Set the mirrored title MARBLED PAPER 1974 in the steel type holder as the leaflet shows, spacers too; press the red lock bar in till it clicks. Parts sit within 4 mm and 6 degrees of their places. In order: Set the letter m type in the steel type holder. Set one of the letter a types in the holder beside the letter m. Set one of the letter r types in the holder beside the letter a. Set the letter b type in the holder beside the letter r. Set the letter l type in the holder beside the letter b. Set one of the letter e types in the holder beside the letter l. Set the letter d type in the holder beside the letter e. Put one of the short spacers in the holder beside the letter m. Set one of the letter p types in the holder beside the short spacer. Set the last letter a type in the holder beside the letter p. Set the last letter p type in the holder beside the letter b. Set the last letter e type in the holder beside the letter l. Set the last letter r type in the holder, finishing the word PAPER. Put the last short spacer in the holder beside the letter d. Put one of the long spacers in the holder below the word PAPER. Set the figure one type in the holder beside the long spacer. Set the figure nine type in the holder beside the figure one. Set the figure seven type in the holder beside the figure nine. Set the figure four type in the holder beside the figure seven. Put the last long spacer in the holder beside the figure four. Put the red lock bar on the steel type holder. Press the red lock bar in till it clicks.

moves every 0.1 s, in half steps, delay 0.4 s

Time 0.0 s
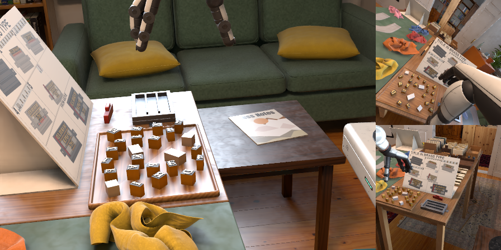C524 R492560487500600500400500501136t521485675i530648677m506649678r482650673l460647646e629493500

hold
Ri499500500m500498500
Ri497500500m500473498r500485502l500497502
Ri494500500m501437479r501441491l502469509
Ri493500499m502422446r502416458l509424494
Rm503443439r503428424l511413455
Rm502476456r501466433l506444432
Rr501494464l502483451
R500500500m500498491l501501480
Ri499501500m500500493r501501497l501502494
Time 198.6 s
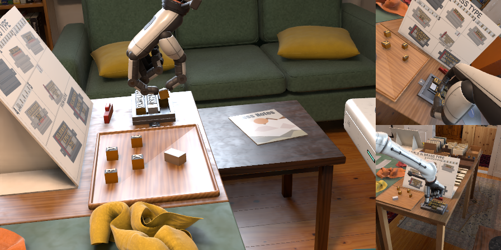C524 R476606538519598500402519489006t525547655i525585657m509564589r485561579l469559572e578484513

R506500501496500523500
R507500503497500525500
R507502505498500521500
R507502507497500517500
R504502507
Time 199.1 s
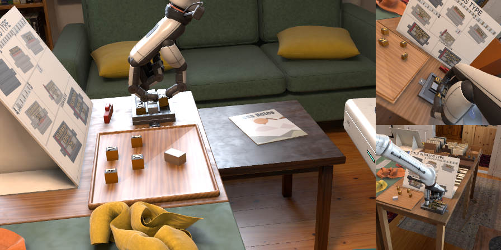C524 R476610538510599499401510490006t525547655i525585657m509564589r485561579l469559572e579483513

R500502508501500496500
R497500507500502492500t500504499i500497499
Rt500499500i500501500
hold
Rt500498500i500502500
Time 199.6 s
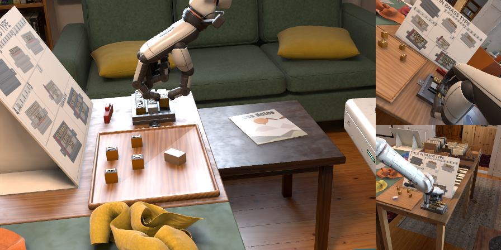C524 R476611540496600497401496490006t525547655i525585657m509564589r485561579l469559572e582482514

Rt500497500i499504500m500499504r500499502l500499502
Rt500498500m500498509r501495505l500499505
Ri500502500m500498510r500497508
Rl500500504
Rr500501505l501500502
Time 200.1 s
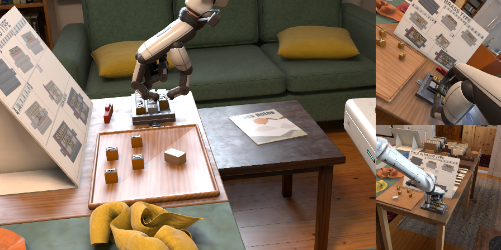C524 R476611541500600497400500491008t524546655i525586657m509564589r485561579l469559572e581483514

Rl501499502
Rr500500501
hold
Rl501499501
R503490493500496500500
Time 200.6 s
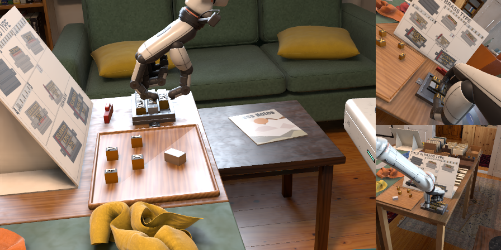C524 R476611540500600497400500491010t524544655i525589657m509561600r486558588l468558578e581483514

R503476485500494502500
R505468466501488504500m500500502r500500502l500499502
R509476445501482504500m500500503r500500503
R510486427501474504500m500500503r500500503l500500502
R511492412499468504500m500500503r500500503l501500502
R510494408499468506500m500501503l501500502
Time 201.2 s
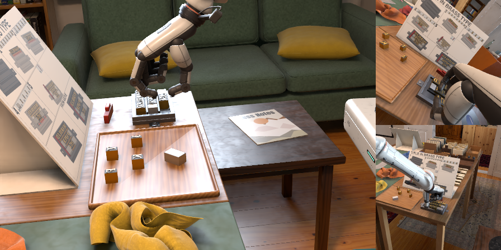C524 R476608538499600498401499487010t524544655i525589657m509561600r486558589l470556580e582482513

R513498402497466505500
R511498404497466505500l500500501
R511500404496466503500
R512500406496466503500
R511502404496466503500
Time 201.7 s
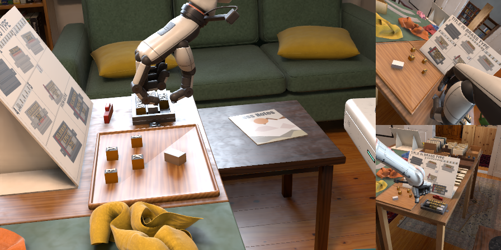C524 R478605516495600498408495462010t524544655i525589657m509562605r486557593l470556584e587480508

R511508412496470501500
R507512425496474501500
R506514440496478501500
R505516454496484501500
R504514469496488499500
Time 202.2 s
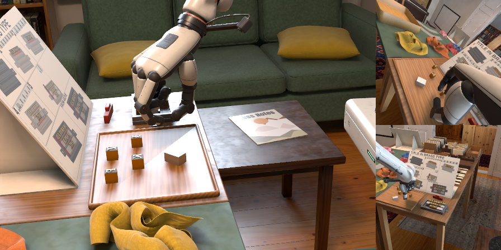C524 R481605489493600496425492434010t524544655i525589657m509562605r486557594l469556584e587479504

R503508483
R503504493498498500500
hold
hold
R500498502500500500500
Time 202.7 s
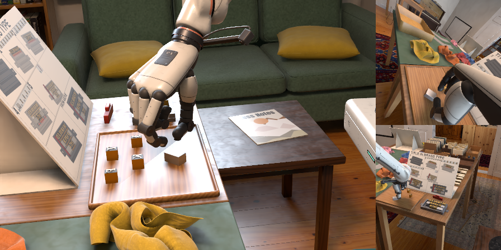C524 R482609476495600493437491423010t524544655i525589657m509562605r486557594l469556584e581481502

hold
R504500499
R514502489
R521506484500502500500
R518514486
R509520494
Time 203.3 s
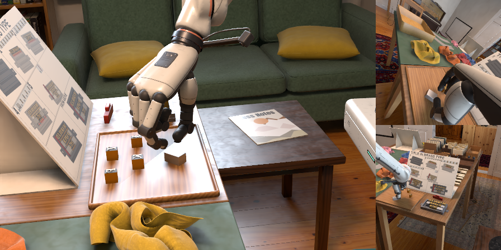C524 R482610475494600493437491423010t524544655i525589657m509562605r486557594l469556584e580481502

R504516499
R502510500t500504500i500497500
Rt500505500i500495500
Ri500495500
Rt500499500i501495500
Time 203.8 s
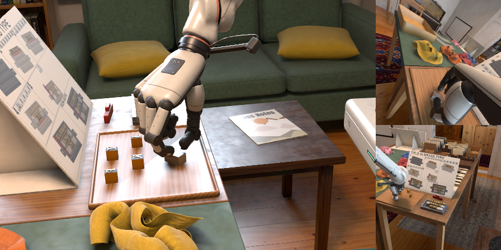C524 R485614472495600493437491423010t524544655i525589657m509562605r486557594l469556584e580481501

Rt500500499i500498499
Rt501503498i501497498m500500497r500500497l501500498
R502494502m500499495r500500496l501501496
R502480502t501505498i501496498r500500496
R501464504500502500500t500506498i500495498m500500495r500500496l500501496
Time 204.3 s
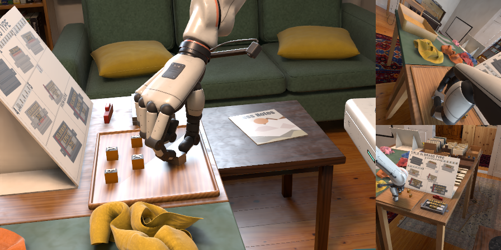C524 R485615472495600493437491423005t524547655i525585657m509562605r486557594l469556584e580482501

R498454513502506500500m500500495r500500496l500501497
R497454525504510497500t500507498i501494498r500501496l500501497
R493466546505518493500i501493497m500500496r500501496l500501497
R489480567506524491500t501508497m500500496r500501496l500501497
R487490586508530488500t501509496i501492496m500500496r500501496l500501497
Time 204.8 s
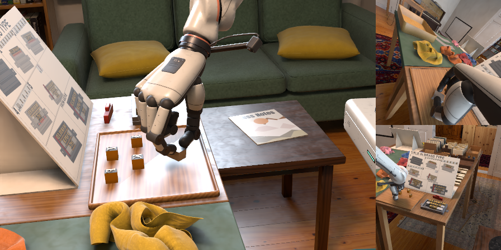C524 R485611473494600493436491424005t525547655i526585657m509562600r486557589l470557580e583481501

R485492599510538488500m500501497r500501497l500501497
R484498603508538490500
R484498605506538491500m500502498r499502498
R484502605506538491500
R486504601505538493500
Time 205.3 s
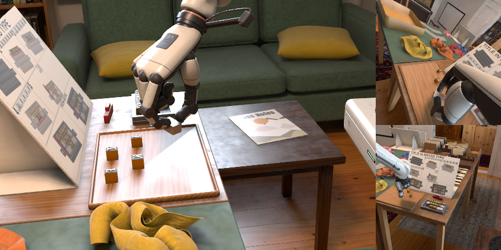C524 R483603488500600498422499437005t524547655i525585657m509562593r486559583l469559575e589479502

R488508592503534495500
R489508578504528499500
R492510561504522499500
R495510544504516499500
R499508527504510499500
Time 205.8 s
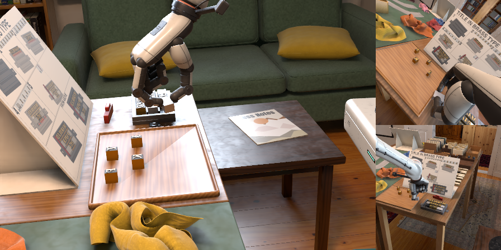C524 R480603516509600499405509469006t524547655i525585657m509564590r485560580l469559573e586480507

R501504514
R501500506502502502500
hold
hold
R499510504500502500500
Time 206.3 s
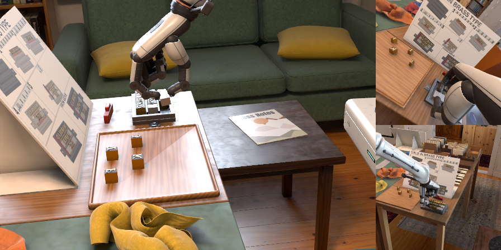C524 R477606531511599499401511488006t524547655i525585657m509564590r485561580l469559573e583481510

R498520509500506500500
R500522508
R501516504498502502500
R502508502498500509500
R502502500497500517500
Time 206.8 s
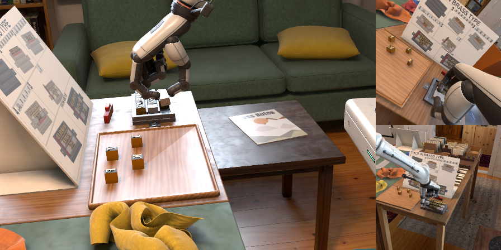C524 R477607532510599499401510490006t524547655i525585657m509564590r485561580l469559573e582482510

R504500499498500521500
R506502501498500521500
R505502503498500521500
R503502505498500519500
R502500508498500513500
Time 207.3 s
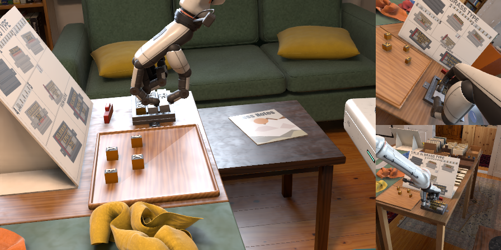C524 R477611533504600497400504492006t524547655i525585657m509564590r485561580l469559573e581482511

R500500508500500502500
R496502509501500494500t501506497i501494497m500500499
R497500507t500502499i500498499m500500499
Rt499500500i500501500m500500501
R501500504500502498500t499499500i500502500m500500501
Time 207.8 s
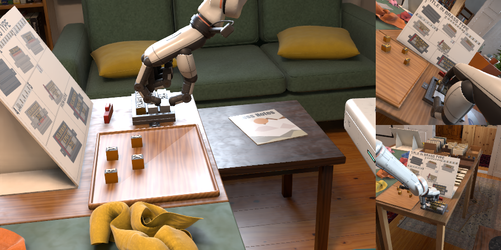C524 R477612534488599496401488492006t524547655i525585657m509564590r485561580l469559573e584481512

Rt499498500i499503500
R500498502t500497500i499504501
Ri499505501
Ri499505502
Ri499505502
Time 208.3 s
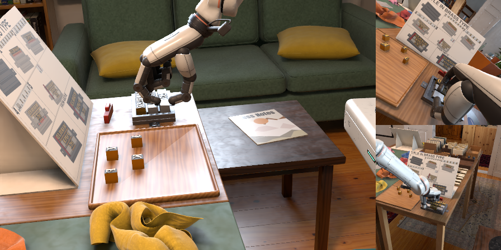C524 R477612535491600496401491492007t524546655i526584656m509564590r485561580l469559573e583482513

hold
Ri499504502
Ri499504502r501500500l499500500
hold
R500502502500500500500i499504502
hold
Rr499500500l501500500
hold
R496490503500496500500
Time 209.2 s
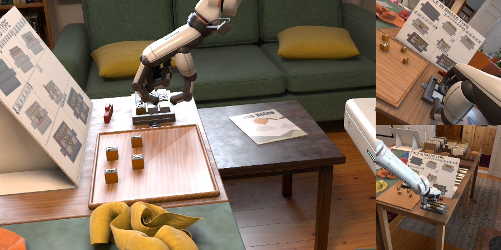C524 R477612535491600496401491492012t524543655i525589657m509564590r486560580l468559573e583481513

R493470504502490498500i499504502
R482464502502482498500t500495500i499508500m500498506r500498505l501499502
R473472499501470496500i500503499m500499508r500499506l502496505
R465484501501458496500i500501498m499500508r500499505l501498504
R460490502503450495500t500499500m499500508r500497505l501498507
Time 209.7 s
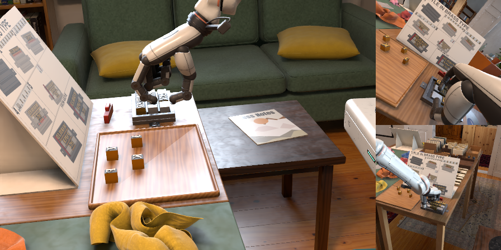C524 R476610536491600496401491489013t524543655i524592658m509564590r486560580l468559573e583482513

R454494503503446495500m500499507r500497505
R451498502502446498500i500499500r500498505l501499505
R453500501502446498500
R453498501502446500500m500500501r500500502l501500503
R453498499500446500500r500501502
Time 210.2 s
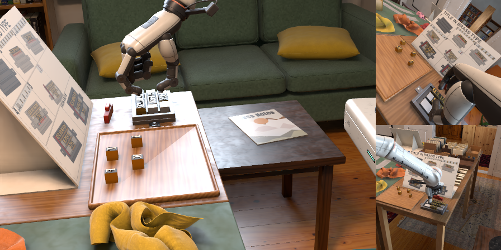C524 R467605536496600497411495454019t524538655i524595657m509562601r486557588l469556580e576485517

R453500499500446500500r500501502
R455500499502448500500
R459502500502454500500
R465502501500458500500
R469504500500464500500
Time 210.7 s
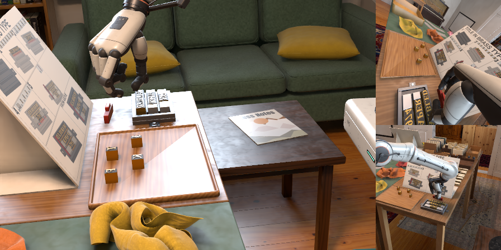C524 R454605536499600498446498416018t524539655i524594657m509562605r486557593l470555585e556500526

R473508497500470500500
R477508498500476500500
R485508499500482500500
R490506500500488500500
R492506500500490500500
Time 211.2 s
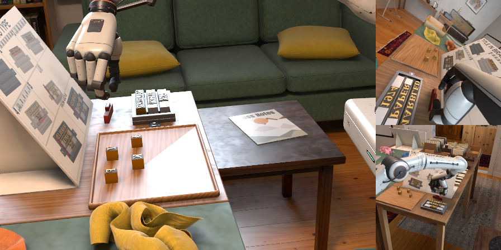C524 R443606537499600500484500401018t524539655i524594657m509562605r486557594l470555585e539524530

R495506497500492500500e476602503
Re484586503
Re492546500
R505500497
R505500497
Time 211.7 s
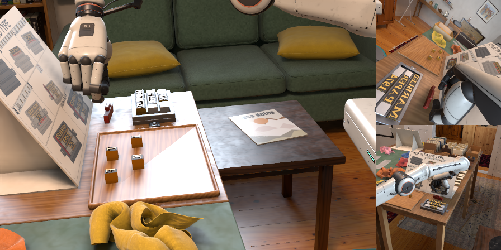C524 R439608537499600500499500400018t524539655i524594657m509562605r486557594l470555585e531546531

hold
hold
hold
hold
R506498501500498500500e504428497
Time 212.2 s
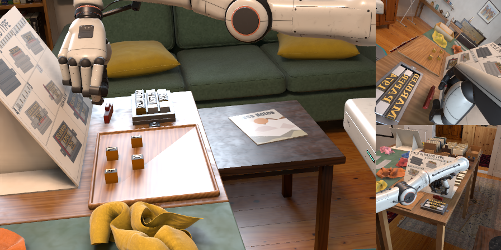C524 R439608536499600500500500400018t524539655i524594657m509562605r486557594l470555585e529561532

R512500500500496500500e513384493
R518498496
R516498497502498500500
R514506499
R512512498500498500500
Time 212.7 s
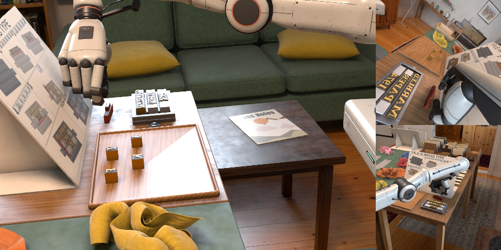C524 R440609537500600499501499400018t524539655i524594657m509562605r486557594l470555585e529556531

R510512498
R506510499
R504506499t500505500i501495500
hold
Ri501495500
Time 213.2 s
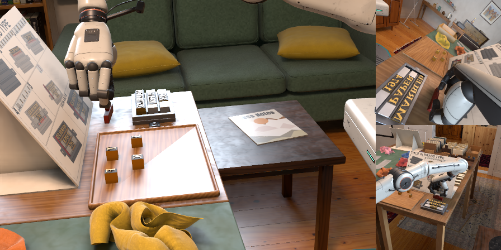C524 R443611536501600500503500400018t524539655i524594657m509562605r486557594l470555585e532540530

Rt500497500i501495500
Rt500499499i500498499l500500499
Rt500502498i500497498m500500498r500500497l500500497
R502488500i500498498m500500496r500500496l501500496
R502472500t500505499i500496499m500500495r500500496
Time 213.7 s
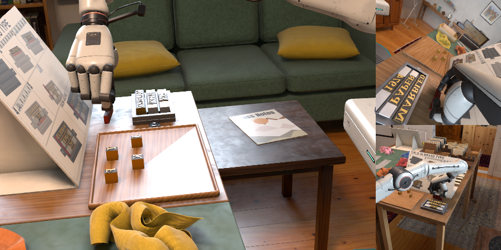C524 R444612536500600500503500400012t525542655i525590657m509562605r486557594l470555585e533539530

R504454499500502502500i501495498m500500495r500500496l501501496
R508442498500508500500t501506498i501494498m500500495r500500496
R513446495502518498500t501507497i501493497m500500496r500501496l501501497
R519464492504528497500t501508497m500500496r500501496l500501497
R524478489504536499500i501492497m500500496r500501496l500501497
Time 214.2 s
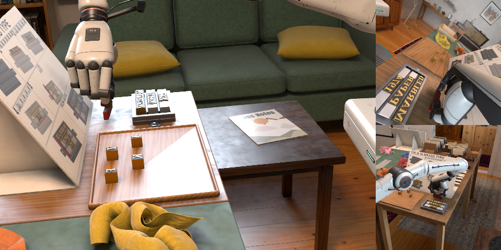C524 R443609536500600500503500400012t524541655i525588657m509562600r486557590l470556581e533538530

R531488490502544500500t500509497m500500496r500501496l500501497
R535492489502550500500
R536496489504552497500m500501497r499501498l500501497
R536496489504554497500r499502498l500501498
R536496489502554500500
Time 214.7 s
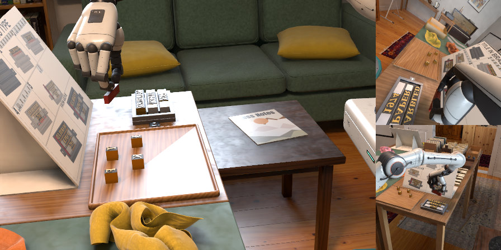C524 R449599534503600502474503404012t525541655i525588657m509562593r486558583l470558575e544514527

R536496489502554500500m500501499l500501499
R536496489502554500500r500502499
R535496489502552500500
R536498489502552500500
R534500487502550500500
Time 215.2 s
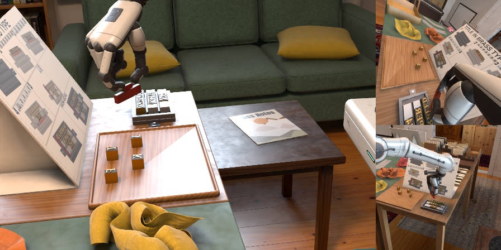C524 R457599531506600502433506426013t524541655i525588657m509563590r486560580l469559573e558497521

R530502488502546500500
R525504493502538500500
R519506494502528500500
R515506495500520500500
R510504498500512500500
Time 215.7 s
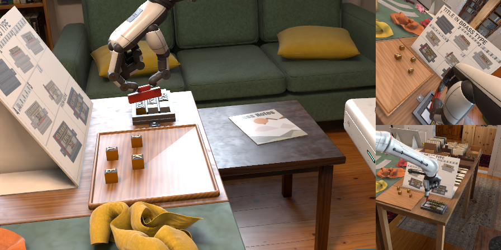C524 R467599528508600499406507467013t524541655i525588657m509564589r486561580l469560572e575485513

R506500499502506500500
hold
hold
R502498500
hold
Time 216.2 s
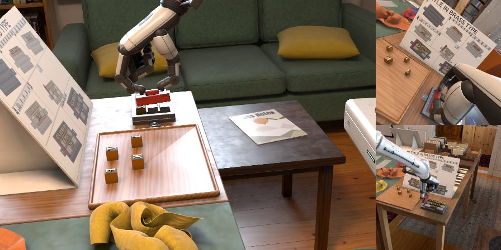C524 R471601527507600497401507489013t524541655i525588657m509564589r486561580l469560572e582482509

hold
R501508496504498501500
R501518494508498500500
R502520498506498501500
R501514504
R501508506
R501504506
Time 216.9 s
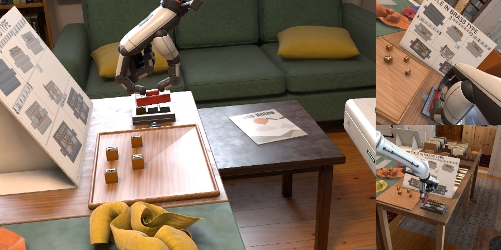C524 R471602526507600499401507489013t524541655i525588657m509564589r486561580l469560572e582481509

R501504504
R500504500
R500504498498500502500
R500502498499500506500
R504502499500500510500
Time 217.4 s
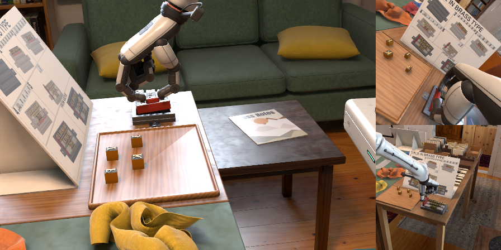C524 R470606527507600502401507488013t524541655i525588657m509564589r486561580l469560572e580482509

R508504498498500511500
R506506501
R504508501t500507497i501494497
R504506499500500502500t500502499i500498499
Rt500499500i500501500
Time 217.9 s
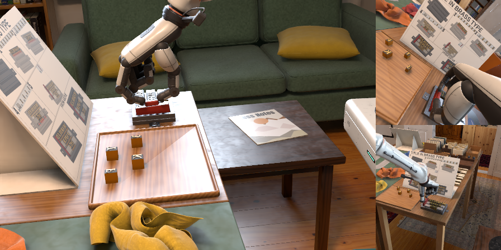C524 R470607527503600501401503488013t524541655i525588657m509564589r486561580l469560572e580482509

Rt500498500
Rt500497500i500502500
Rt500496500i500503500
Rt500496500i499505500m500500502r500499501l500499501
Rt500499500m500499508r500496504l501498505
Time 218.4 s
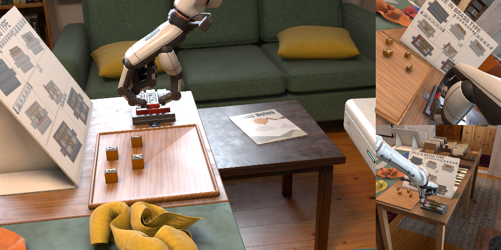C524 R470609527500600501401500488013t524542655i525589657m509564589r486561580l469560572e581482509

Rm500497510r500496506l500498504
Ri500501499m500498511r500498509l501498508
Rt500501499m500500508r500499506l500499505
Rl500500504
Rm500501503r500500503l501500502
